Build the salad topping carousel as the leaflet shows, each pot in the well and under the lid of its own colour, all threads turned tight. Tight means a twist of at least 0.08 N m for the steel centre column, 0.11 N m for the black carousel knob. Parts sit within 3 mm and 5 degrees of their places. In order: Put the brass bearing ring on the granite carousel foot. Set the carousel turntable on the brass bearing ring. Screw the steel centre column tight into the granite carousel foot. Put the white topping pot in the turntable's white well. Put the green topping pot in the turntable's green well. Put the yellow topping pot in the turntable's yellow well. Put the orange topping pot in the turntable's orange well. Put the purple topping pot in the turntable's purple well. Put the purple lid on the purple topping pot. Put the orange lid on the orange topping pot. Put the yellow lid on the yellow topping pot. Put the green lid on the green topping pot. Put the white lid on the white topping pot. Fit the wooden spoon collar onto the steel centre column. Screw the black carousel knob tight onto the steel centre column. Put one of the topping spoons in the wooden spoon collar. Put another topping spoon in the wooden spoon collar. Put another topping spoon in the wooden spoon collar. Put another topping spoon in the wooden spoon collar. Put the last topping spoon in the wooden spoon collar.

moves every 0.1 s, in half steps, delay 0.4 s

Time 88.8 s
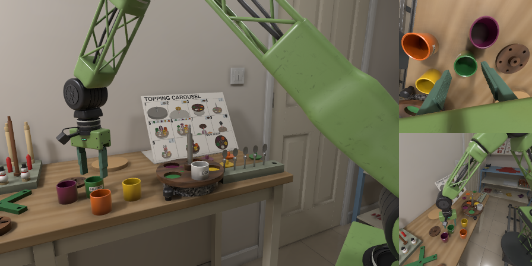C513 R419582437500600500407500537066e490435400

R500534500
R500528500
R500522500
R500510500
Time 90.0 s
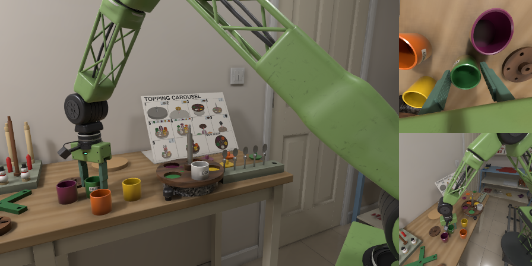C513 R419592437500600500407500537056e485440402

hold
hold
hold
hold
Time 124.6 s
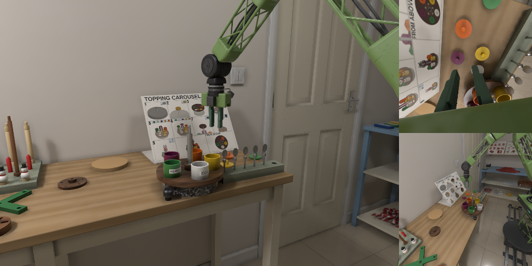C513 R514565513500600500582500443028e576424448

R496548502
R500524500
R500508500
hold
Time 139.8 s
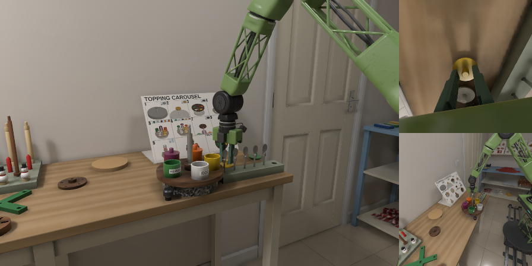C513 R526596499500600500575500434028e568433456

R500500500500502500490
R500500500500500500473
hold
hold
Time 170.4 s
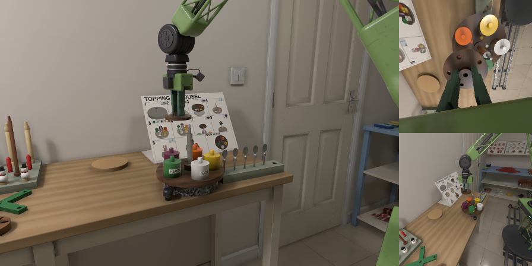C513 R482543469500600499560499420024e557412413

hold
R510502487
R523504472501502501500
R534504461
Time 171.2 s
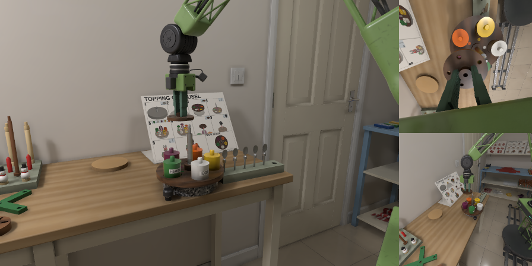C513 R485543466500600500560500420024e559410411

R504512496
R499514499
R500516500
R500510500
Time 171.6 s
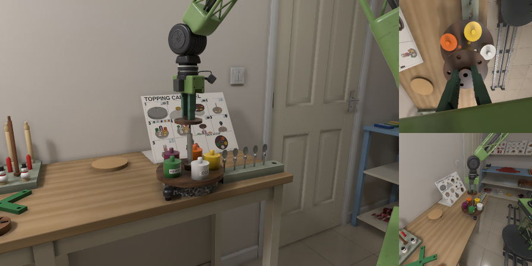C513 R491544458500600500559500419024e563407407

R500504500
hold
hold
R500514500
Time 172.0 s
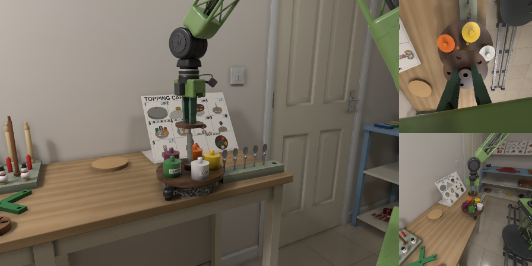C513 R492547458500600500559500419024e562408408

R500528500
R500530500
R500522500500500500516
R500510500
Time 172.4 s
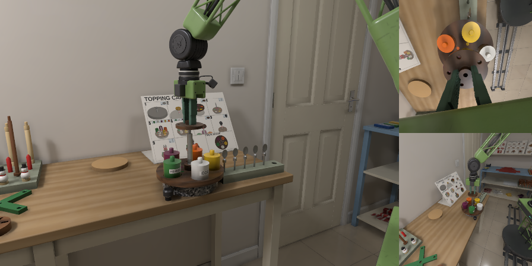C513 R492548458500600500559500419024e562408408

hold
hold
hold
hold
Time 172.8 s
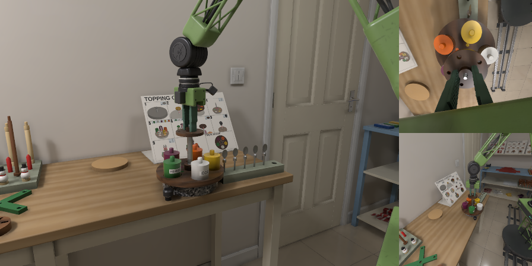C513 R492553458500600500559500419029e559410410

R500482500
R499458499500506500500
R495438490500524500500
R491438483500542500506
R488452481500554500500
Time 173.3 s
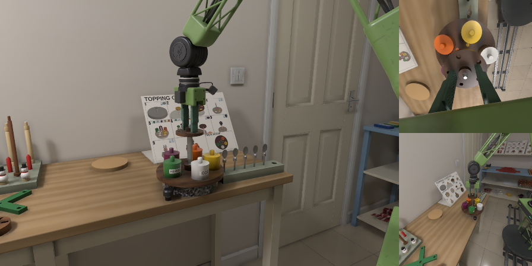C513 R492553458500600500559500419040e559410410

R488472478500560500500
R487492476500564500500
R487500476500564500500
R488504478500562500500
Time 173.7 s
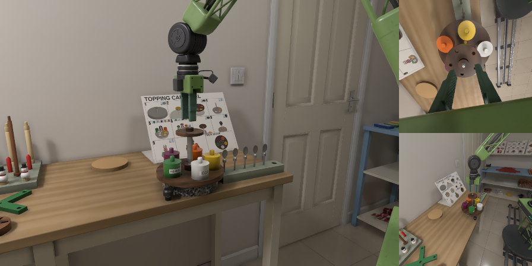C513 R491542456500600500545500411042e564406405

R488508478500562500500
R489510476500564500500
R487514476500564500500
R485516478500562500500
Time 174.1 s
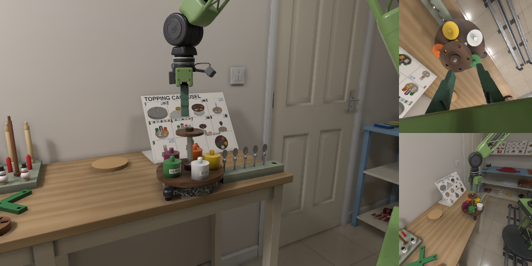C513 R488539451500600500500500400046e565405401

R487516476500562500500
R488516478500564500500
R488518478499564501500
R487520476499562501500
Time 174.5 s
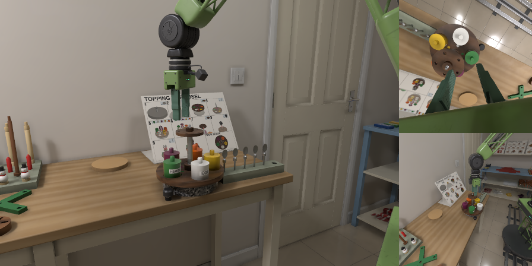C513 R485541446500600500455500411046e563405400

R487520476500562500500
R487524476500562500500
R489526476500564500500
R489528476500564500500
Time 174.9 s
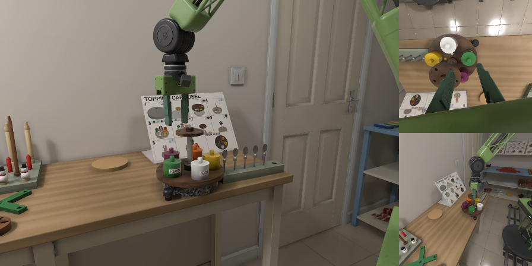C513 R482544441500600500419500441046e560406398

R485534478500562500500
R485542478500562500500
R488552478500562500500
R491572480500552500500
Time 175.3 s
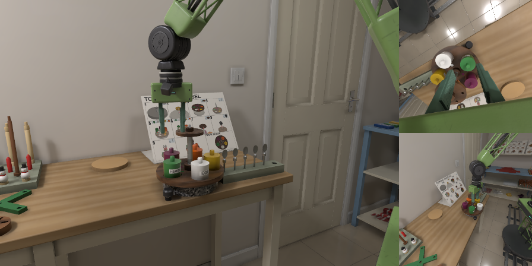C513 R480549436500600500401500484046e556408397

R494590486500540500500
R496596493500522500500
R498588496
R499570499
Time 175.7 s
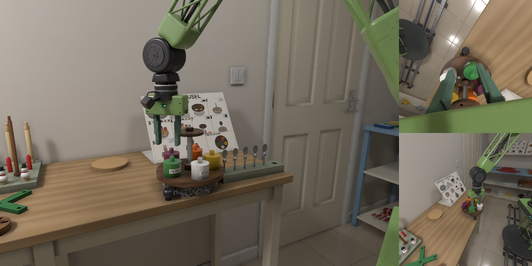C513 R477558431501600500405501530046e549411398

R500548500
R501522501
R500508500
hold
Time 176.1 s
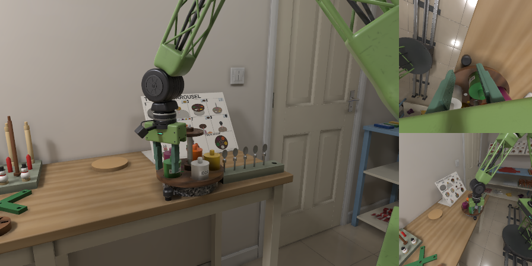C513 R476578429501600500412501548046e536420402

hold
hold
R500516500
R500532500500500503500
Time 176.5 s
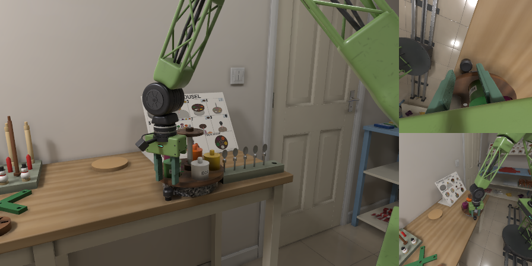C513 R476584429501600500412501547046e532423404

R499540501
R500534500500500500500
R500530500
R500522500
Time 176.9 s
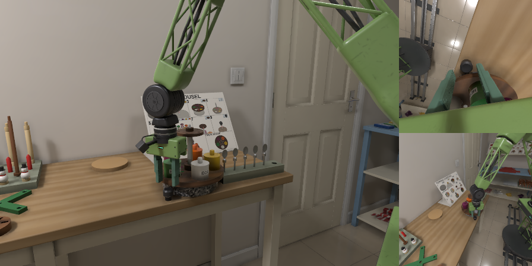C513 R476587429500600500412500547046e531424404

R500510500
hold
hold
R500500500500500500460
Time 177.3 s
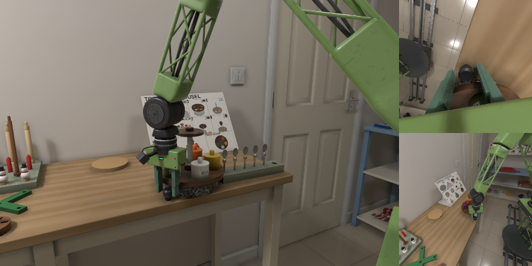C513 R476594429500600500412500547046e526428407

R500500500500500500460
R500500500500500500460
R500500500500500500465
R500500500
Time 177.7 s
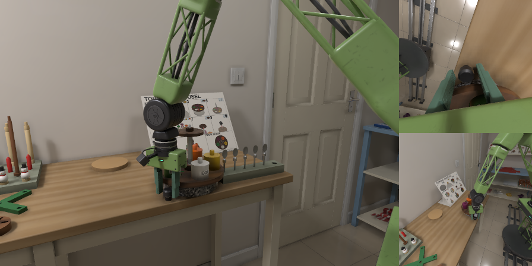C513 R476595429500600500412500547046e525429407

hold
hold
hold
R494494489
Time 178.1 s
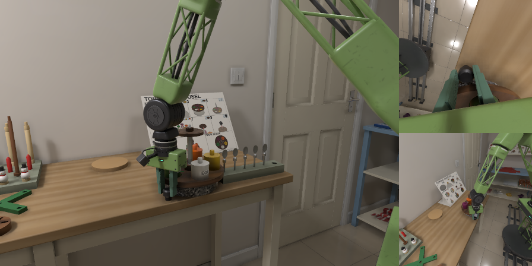C513 R476595429500600500412500547030e525429407

R489486479
R491462483
R498436496
R503408503500496500500
R504396507500490500500
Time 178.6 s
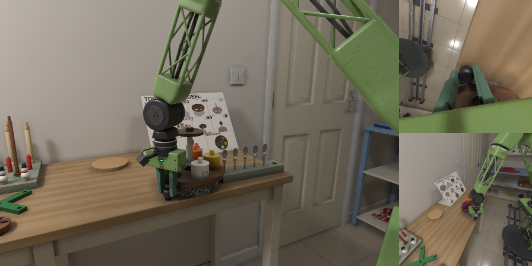C513 R475594429500600500412500547030e525429406

R509390514500480500500
R512392519500468500500
R516398529500454500500
R521406536499444499500
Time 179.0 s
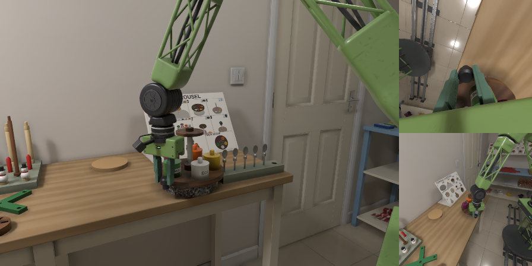C513 R475581427500600500411500546030e533422401

R522422540499438499500
R524440542500434500500
R523456543500434500500
R524462545501434499500
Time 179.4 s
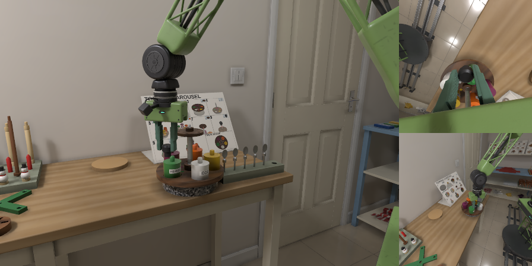C513 R477558431499600500403499525030e549411397

R524472542501434499500
R524478542500434500500
R524484542500434500500
R524486542500434500500
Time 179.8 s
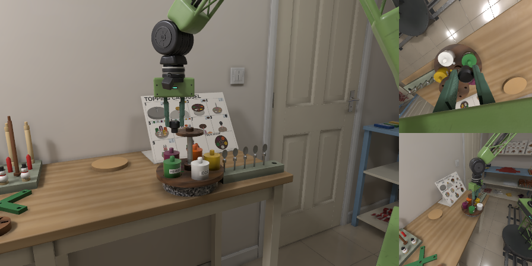C513 R482544440499600499403499477030e560406398

R524490539501436501500
R522494538501442501500
R516506526501456499500
R509516517501472499500
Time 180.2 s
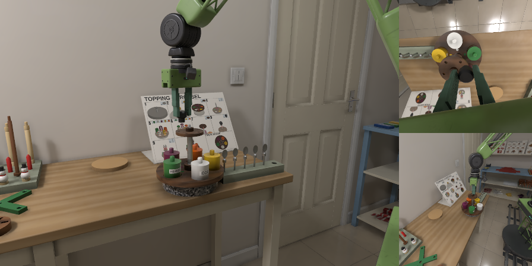C513 R487539449500600499425500434030e564405401

R503514508500486500500
hold
hold
hold
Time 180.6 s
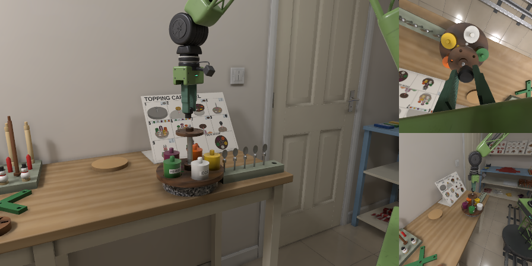C513 R492538456500600500458500409030e567405404

hold
R500512500
R500522500
R500524500
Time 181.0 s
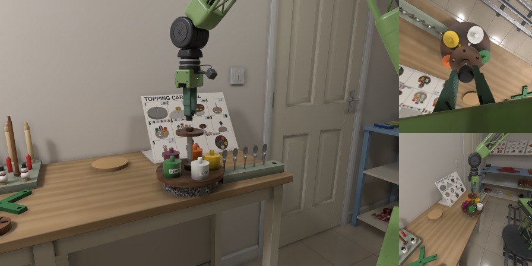C513 R492540457500600500464500407030e566405405

R500520500
hold
hold
R500502500
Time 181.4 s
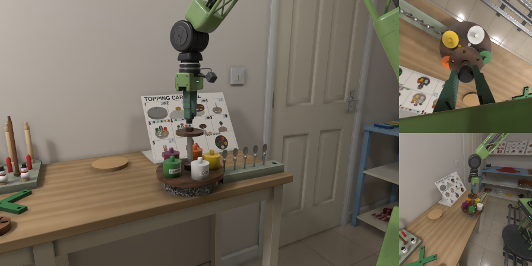C513 R492543457500600500464500407030e565406405

hold
R500502500500504500500
R499502499500534500500
R497502497500566500500
R497502497500580500500
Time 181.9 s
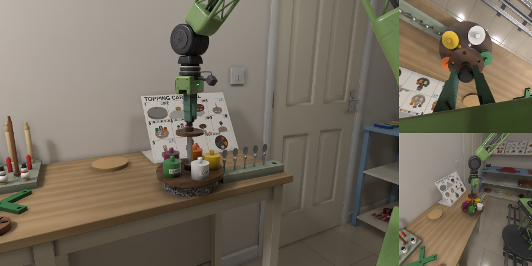C513 R492545457500600500464500407030e564406406

R496502499500582500500
R496502499500584500500
R496502499500584500500
R496502499500584500500
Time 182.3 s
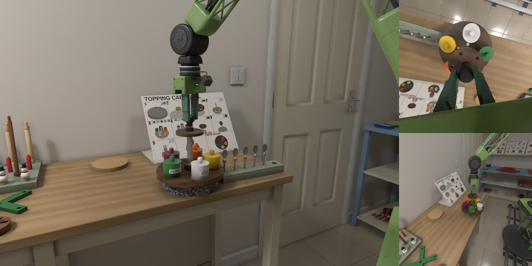C513 R492545457500600500437500423030e564406406

R496502499499584501500
R494502500499584501500
R494502500500584500500
R496502502500584500500
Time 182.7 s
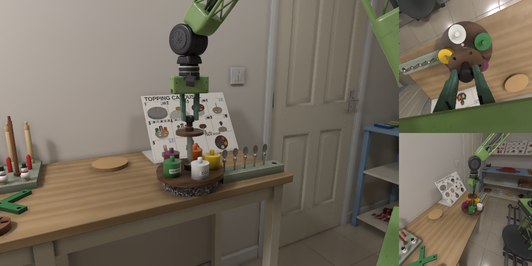C513 R492545457500600500404500473030e564407406

R496502502499582501500
R496502502499582501500
R496502502500584500500
R496502502500584500500
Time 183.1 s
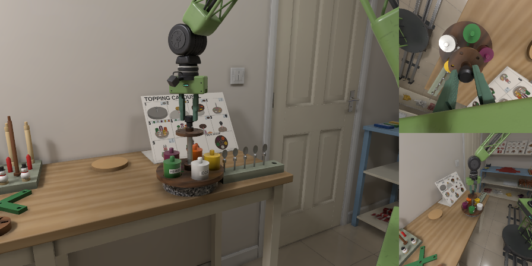C513 R491545457500600500406500534030e563407406

R497502503500584500500
R497502503499584501500
R497502503501584501500
R497502503500584500500
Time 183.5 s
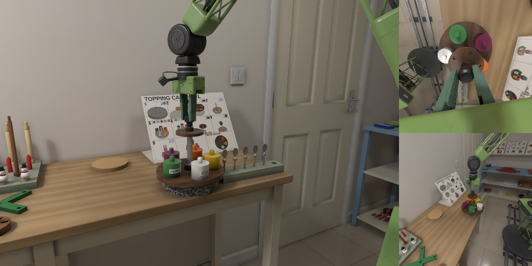C513 R491545457500600500443500582030e563407406

R499502504499584501500
R499502504501574501500
R499502501500542500500
hold
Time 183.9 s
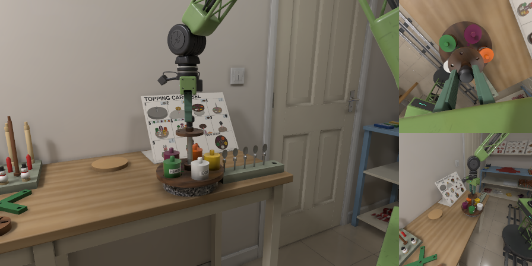C513 R490545458500600500500500600030e563407407

hold
R499502501500502500510
hold
hold
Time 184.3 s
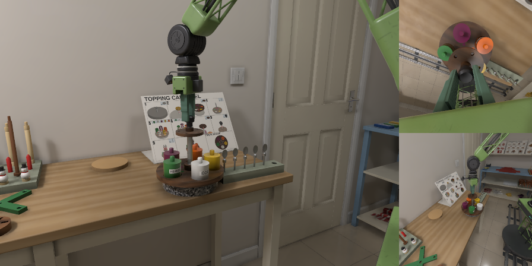C513 R491545458500600500541500591030e563407407

hold
R501500499501498501500
R501500499501476501500
R503500497500444500500
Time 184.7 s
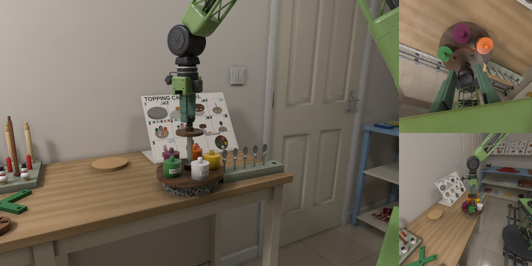C513 R490545458500600500542500591040e562407407

R506500497500424500500
R504500498500418500500
R501498499500418500500
R499500501500420500500
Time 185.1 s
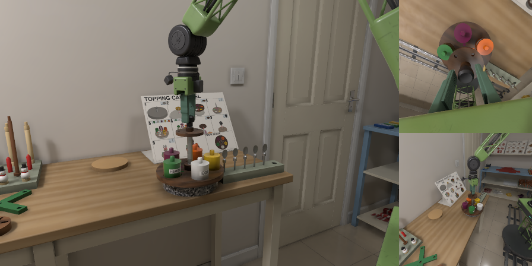C513 R491545458500600500530500595040e563407407

R500500500500420500500
R500500500500418500500
R500500500500418500500
R500500500500420500500
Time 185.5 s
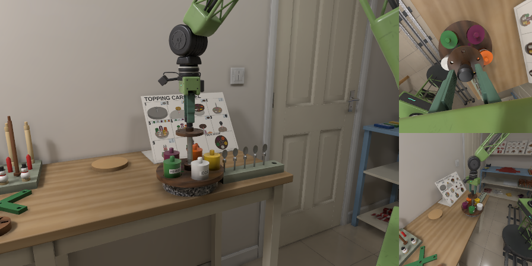C513 R491545458500600500470500596040e563407407

R500500500500420500500
R500500500500418500500
R500500500500418500500
R500500500500420500500
